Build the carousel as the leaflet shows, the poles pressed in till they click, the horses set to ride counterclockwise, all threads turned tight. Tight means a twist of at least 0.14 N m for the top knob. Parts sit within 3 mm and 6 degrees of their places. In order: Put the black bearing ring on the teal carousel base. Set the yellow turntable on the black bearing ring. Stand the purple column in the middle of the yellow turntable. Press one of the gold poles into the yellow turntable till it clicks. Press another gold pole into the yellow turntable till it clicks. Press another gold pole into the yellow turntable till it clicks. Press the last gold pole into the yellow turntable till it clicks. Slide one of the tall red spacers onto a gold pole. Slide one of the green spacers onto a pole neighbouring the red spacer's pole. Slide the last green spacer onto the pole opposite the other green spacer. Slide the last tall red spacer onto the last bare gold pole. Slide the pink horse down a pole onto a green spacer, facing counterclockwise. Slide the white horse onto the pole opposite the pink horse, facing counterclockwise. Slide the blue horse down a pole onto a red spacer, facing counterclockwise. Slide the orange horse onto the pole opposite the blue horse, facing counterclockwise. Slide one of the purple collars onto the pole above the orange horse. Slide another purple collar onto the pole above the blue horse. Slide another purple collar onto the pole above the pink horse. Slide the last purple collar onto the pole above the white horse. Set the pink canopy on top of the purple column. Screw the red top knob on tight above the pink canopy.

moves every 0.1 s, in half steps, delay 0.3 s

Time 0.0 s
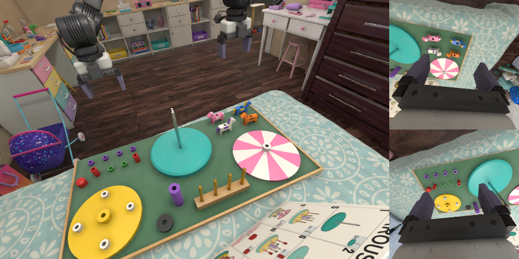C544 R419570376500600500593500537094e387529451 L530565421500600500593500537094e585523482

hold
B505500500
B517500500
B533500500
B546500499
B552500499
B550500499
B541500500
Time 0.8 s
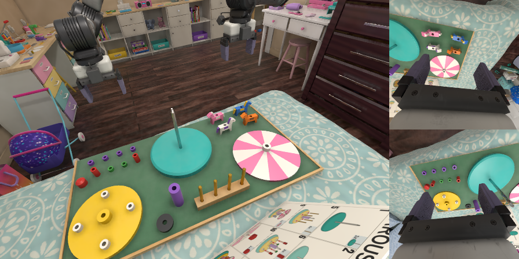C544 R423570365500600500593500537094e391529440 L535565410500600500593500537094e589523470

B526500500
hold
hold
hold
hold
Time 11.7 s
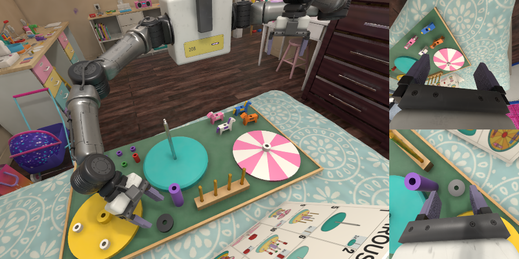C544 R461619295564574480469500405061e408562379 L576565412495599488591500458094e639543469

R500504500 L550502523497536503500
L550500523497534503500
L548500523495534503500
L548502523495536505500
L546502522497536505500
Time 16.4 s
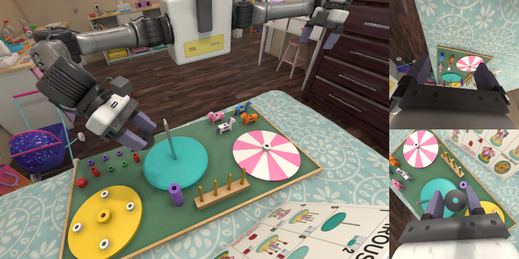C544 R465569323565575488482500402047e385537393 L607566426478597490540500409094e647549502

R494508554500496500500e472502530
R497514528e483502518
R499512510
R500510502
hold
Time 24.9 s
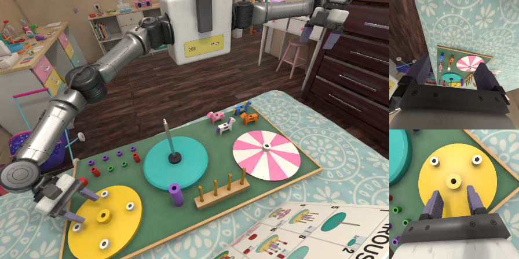C544 R413620299565574485476501403052e399566384 L607566427478597491540500409094e647549502

R535518492500500502500
R529516493500500502492
R520510495
R509504496
R502502499
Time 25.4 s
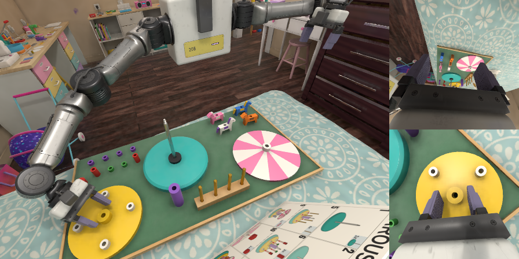C544 R422624297565575485477500403052e403569382 L607566427478597491540500409094e647549502

hold
hold
R500500500500500500479
hold
R502500500
hold
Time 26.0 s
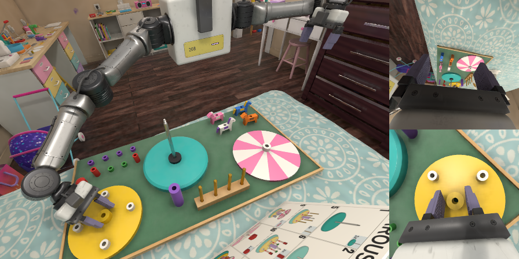C544 R424625296565575484476500403044e404569382 L607566427478597491540500409094e647549502

hold
hold
R502480500
R503454503
R508424508
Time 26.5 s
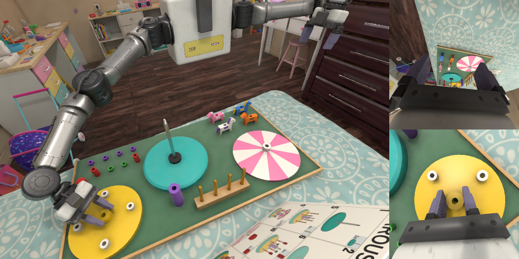C544 R424625296565575484476500403035e404569382 L607566426478597491540500409094e647549502

R514404516
R519392521
R521392524
R525392523e465450522
R525394523500498498500e475456518
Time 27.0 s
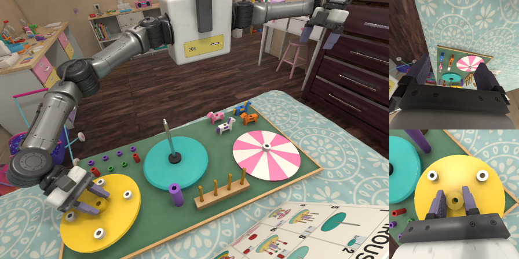C544 R427605300564575484476500403035e391558387 L607566427478597490540500409094e647549502

R527396525e479460517
R529404530e478466521
R538416539e478474521
R546432547e478476523
R554450555
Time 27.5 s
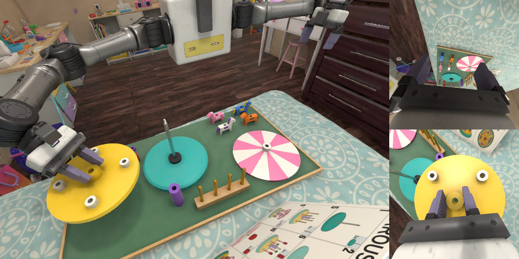C544 R434577307565575485477500403035e384546393 L607566426478597490540500409094e647549502

R560466563
R569482569
R574494575
R575498577
R573498577
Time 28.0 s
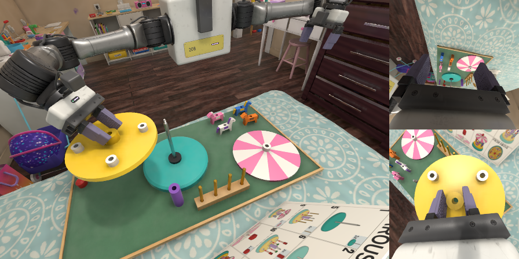C544 R450565323565575485477500403035e378543399 L607566427478597491540500409094e647549502

R567498569
R557500558500498500500
R540506539e502490499
R523512522e500494500
R510512511
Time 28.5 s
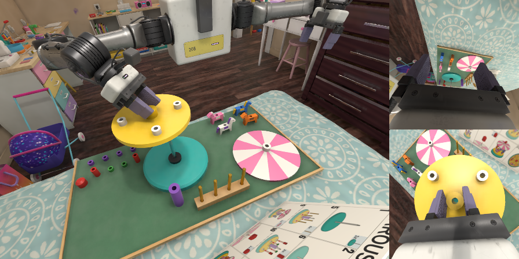C544 R467565341565575485477500403035e376543400 L607566427478597491540500409094e647549502

R501510502
R500504500
hold
hold
hold
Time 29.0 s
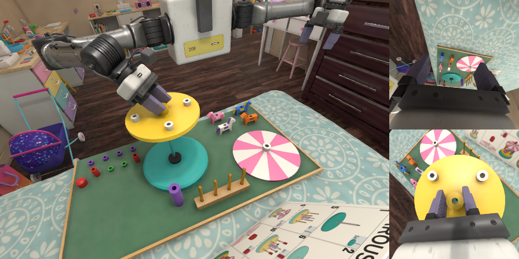C544 R472568345565575485477500403035e376542400 L607566427478597491540500409094e647549502

R499502498
R497506497
R498508500
R498508500
R498506500
R498506500
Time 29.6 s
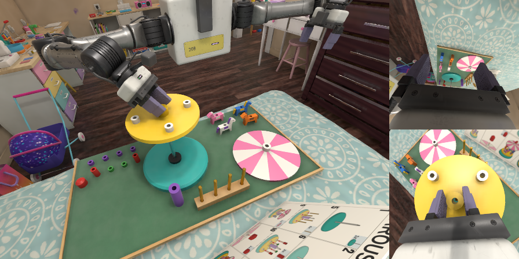C544 R472569345565575485478500403035e376543400 L607566427478597491540500409094e647549502

R500508500
R500510500
R500510500
R500514500
R500526500
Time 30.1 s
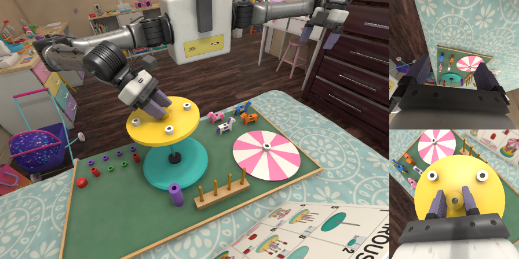C544 R472572345565575485478500403035e376544400 L607566427478597491540500409094e647549502

R498540500
R498554500
R500564500
R500570498
R499574498
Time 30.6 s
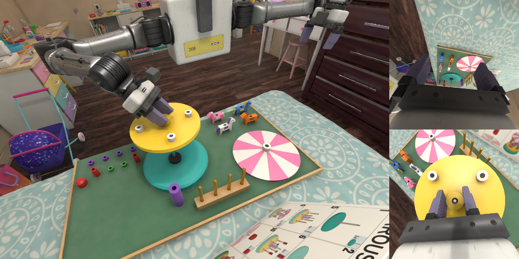C544 R471581345565575485478500403035e376546400 L607566427478597491540500409094e647549502

R499576498502500499500e506516491
R499576498504500499500e511516490
R499574498e508518492
R499570498
R499554498
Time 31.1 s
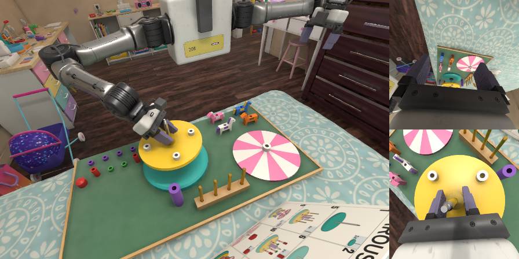C544 R472602345565575487478502403035e377551399 L607566427478597491540500409094e647549502

R499534498
R500518498
R500510498
R499506498
R499500498
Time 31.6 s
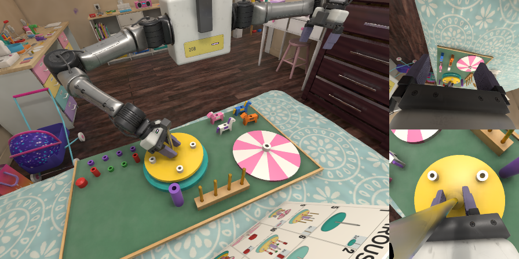C544 R472615345565575487477502403035e379556397 L607566427478597491540500409094e647549502

hold
hold
R499500498500500500510
R500500498500500500508
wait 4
R500490500500500500507
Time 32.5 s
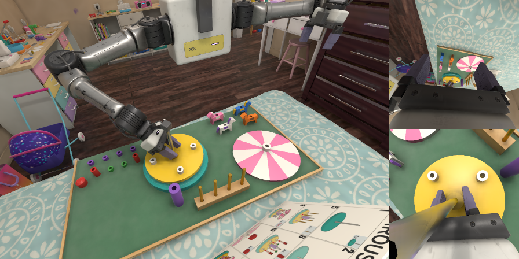C544 R472616345565575487478502403035e379556397 L607566427478597491540500409094e647549502

R500472500
R498450500
R498434501
R489438501
R474460504
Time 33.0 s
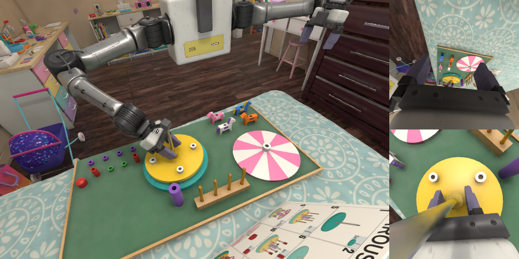C544 R472612345565574487478502403048e378554398 L607566427478597491540500409094e647549502

R454482501500498500500
R438494492
R434500475500496500500
R442500454
R455500433500496500497e513494483
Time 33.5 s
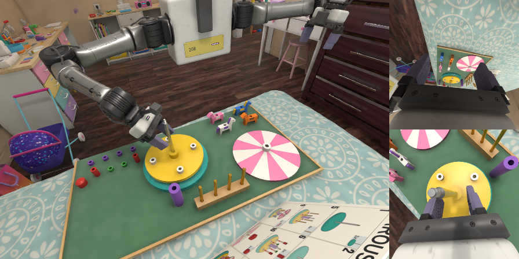C544 R464601345565574487478502402050e372552404 L608566427478597491540500409094e647549502

R470500414498496500497
R485500405498496500500
R500506411
R518510422498498501500
R537514435498498501500
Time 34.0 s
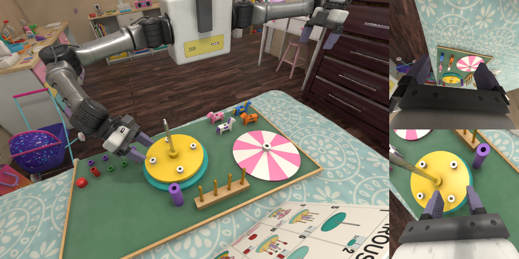C544 R451601328566574489482501402048e377552399 L607566427478597491540500409094e647549502

R551518453498498500500
R559522472498498500500
R551524486
R533522494
R515516498
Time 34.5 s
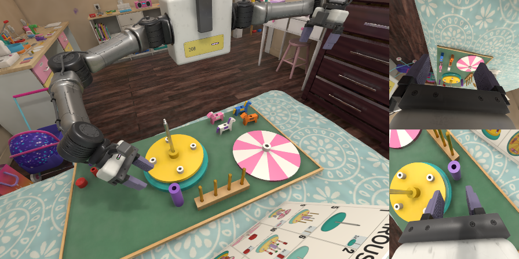C544 R459604311567574490485501401047e393556386 L607566426478597491540500409094e647549502

R504510499
R500506500
R500504500
hold
hold
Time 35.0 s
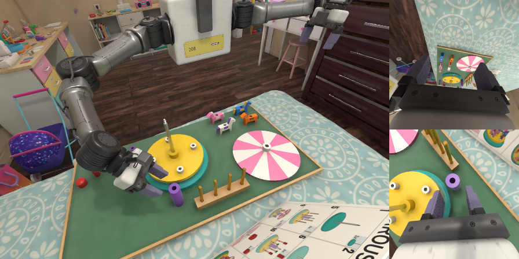C544 R466608309567574490485500401047e396558384 L607566426478597491540500409094e647549502

R500500500
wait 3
R511506499
R523512498500498502500e520498487
R534516496
R536516495
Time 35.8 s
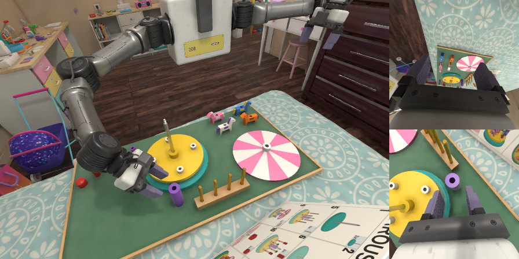C544 R467609309567574490485500401047e397558384 L607566427478597491540500409094e647549502

R532518496502500500500
R530516497502500500493
R519510497
R513506499
R504502499
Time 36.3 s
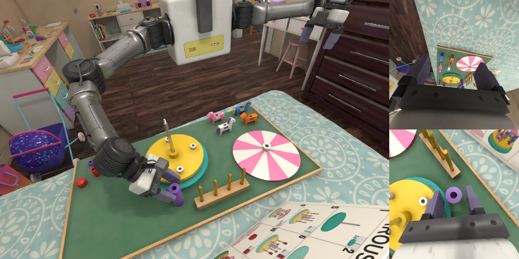C544 R475614308566575491486501401047e404560380 L607566426478597491540500409094e647549502

hold
R500500500500500500479
hold
hold
hold
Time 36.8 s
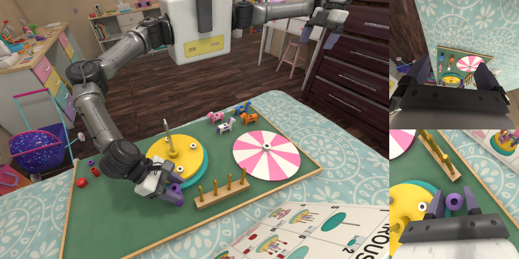C544 R477614308566575491486501401032e405560380 L607566427478597491540500409094e647549502

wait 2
R498480501
R491458504
R470440511
R447430520
R435424527e438458534
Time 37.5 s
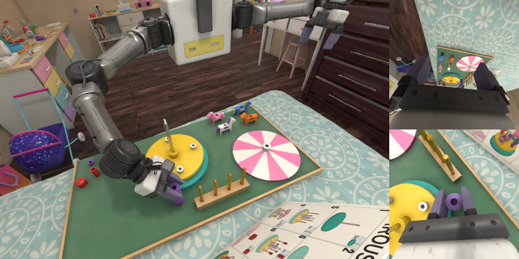C544 R477612308566575491486500401030e403558380 L608566427478597491540500409094e647549502

R438420534500500500500
R449418539
R459416545
R474412553
R487412559
